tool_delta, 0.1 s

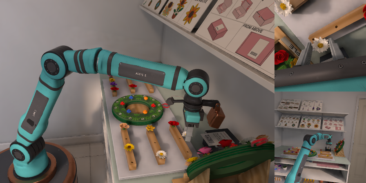R 222 551 711, 0 100 0, 9 0 100, 43. Base. Camera 1499, 2 46 89, 100 -4 0

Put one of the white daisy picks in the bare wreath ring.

R520560492500500500494 B500500500
